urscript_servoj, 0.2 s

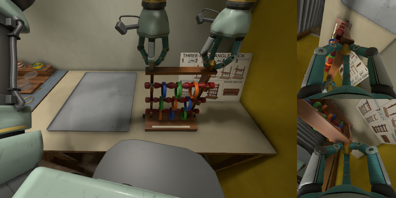R joints 133 27 -112 88 -89 113 -96, 482 -146 357, 0 -1 -100, 39 -92 0, 22, tips 0 -18 146, 17 9 146, -17 10 146. L joints 131 19 -103 91 -88 111 95, 447 61 357, 0 0 -100, 45 89 0, 22, tips 0 17 147, 18 -11 146, -16 -9 146. Torso joints 300. Base. Head 10 48. Camera 104 13 553, 65 12 -75, 17 -98 0
servoj([2.3259, 0.4638, -1.9574, 1.5335, -1.5596, 1.9644, -1.6670]) # right
rq_move(215) # right
set_thumb([0.000, -0.018, 0.146]) # right
set_index([0.017, 0.009, 0.146]) # right
set_middle([-0.017, 0.010, 0.146]) # right
servoj([2.2842, 0.3343, -1.8041, 1.5926, -1.5423, 1.9390, 1.6615]) # left
rq_move(215) # left
set_thumb([0.000, 0.017, 0.147]) # left
set_index([0.018, -0.011, 0.146]) # left
set_middle([-0.016, -0.009, 0.146]) # left
set_torso([0.300])
set_base([0.000, 0.000, 0.0000])
set_head([0.1753, 0.8382])

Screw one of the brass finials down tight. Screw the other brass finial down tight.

servoj([2.3267, 0.4696, -1.9526, 1.5398, -1.5628, 1.9630, -1.1131]) # right
rq_move(241) # right
set_thumb([0.000, -0.004, 0.140]) # right
set_index([0.000, 0.000, 0.137]) # right
set_middle([0.000, 0.000, 0.137]) # right
servoj([2.2794, 0.3371, -1.7975, 1.5935, -1.5484, 1.9428, 1.1211]) # left
rq_move(242) # left
set_thumb([0.000, 0.005, 0.141]) # left
set_index([0.002, 0.000, 0.138]) # left
set_middle([-0.001, -0.002, 0.138]) # left
set_base([0.000, 0.000, -0.0001])
set_head([0.1764, 0.8381])
